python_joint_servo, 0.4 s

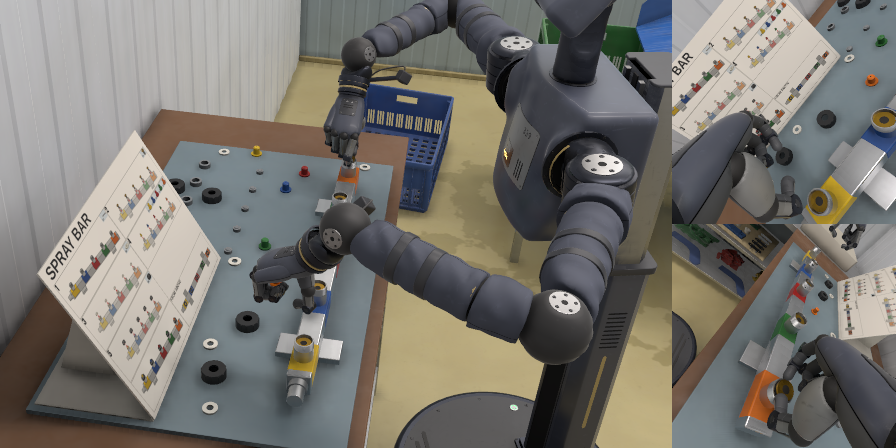R joints 84 88 -92 127 108 -53 -40, 375 -271 95, 0 0 -100, 34 94 0, 10, tips 18 29 107, 18 63 109, 7 45 63, -10 43 56, -22 42 51. L joints 84 63 -79 104 85 -59 6, 559 253 152, 0 0 -100, -82 58 0, 20, tips 17 -23 106, 17 -72 108, 7 -43 74, -10 -40 66, -22 -39 59. Torso joints 689. Camera 665 1330 1063, -14 -81 -57, -99 13 5
right.servo_j([1.469, 1.530, -1.608, 2.210, 1.884, -0.928, -0.693])
right.gripper.move(0.010)
right.move_thumb(0.018, 0.029, 0.107)
right.move_index(0.018, 0.063, 0.109)
right.move_middle(0.007, 0.045, 0.063)
right.move_ring(-0.010, 0.043, 0.056)
right.move_little(-0.022, 0.042, 0.051)
left.servo_j([1.461, 1.105, -1.376, 1.820, 1.479, -1.034, 0.108])
left.gripper.move(0.020)
left.move_thumb(0.017, -0.023, 0.106)
left.move_index(0.017, -0.072, 0.108)
left.move_middle(0.007, -0.043, 0.074)
left.move_ring(-0.010, -0.040, 0.066)
left.move_little(-0.022, -0.039, 0.059)
torso.move(0.689)

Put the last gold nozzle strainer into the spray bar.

right.servo_j([1.481, 1.531, -1.593, 2.213, 1.894, -0.947, -0.683])
right.gripper.move(0.015)
right.move_thumb(0.018, 0.025, 0.107)
right.move_index(0.017, 0.068, 0.109)
right.move_middle(0.007, 0.044, 0.063)
right.move_little(-0.021, 0.041, 0.051)
left.move_thumb(0.016, -0.022, 0.106)
left.move_middle(0.007, -0.043, 0.075)
left.move_little(-0.021, -0.039, 0.059)
